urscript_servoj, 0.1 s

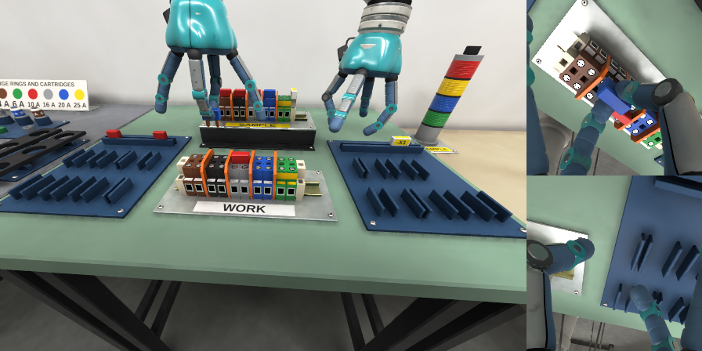R joints 91 34 -89 75 -72 77 -5, 503 -98 83, -12 8 -99, -49 -87 -1, 45, tips 0 -29 123, 93 0 112, 0 29 123, -96 0 109. L joints 88 43 -79 101 -87 87 78, 443 127 115, 0 5 -100, 100 6 0, 5, tips 0 10 122, 77 0 121, 0 -8 122, -75 0 122. Torso joints 454. Base. Head 7 36. Camera 164 11 207, 80 10 -59, 13 -99 0
servoj([1.5952, 0.6000, -1.5468, 1.3094, -1.2628, 1.3468, -0.0950]) # right
rq_move(164) # right
set_thumb([0.000, -0.029, 0.123]) # right
set_index([0.093, 0.000, 0.112]) # right
set_middle([0.000, 0.029, 0.123]) # right
set_ring([-0.096, 0.000, 0.109]) # right
servoj([1.5411, 0.7571, -1.3732, 1.7552, -1.5137, 1.5129, 1.3624]) # left
rq_move(244) # left
set_thumb([0.000, 0.010, 0.122]) # left
set_index([0.077, 0.000, 0.121]) # left
set_middle([0.000, -0.008, 0.122]) # left
set_ring([-0.075, 0.000, 0.122]) # left
set_torso([0.454])
set_base([0.000, 0.000, 0.0000])
set_head([0.1299, 0.6280])

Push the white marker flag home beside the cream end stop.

servoj([1.5590, 0.6087, -1.5271, 1.1487, -1.2449, 1.4532, -0.5176]) # right
set_index([0.095, 0.000, 0.109]) # right
servoj([1.5644, 0.6450, -1.3751, 1.7422, -1.5175, 1.5124, 1.4641]) # left
rq_move(255) # left
set_thumb([0.000, -0.014, 0.104]) # left
set_middle([0.000, 0.023, 0.094]) # left
set_torso([0.453])
set_base([0.000, 0.000, 0.0001])
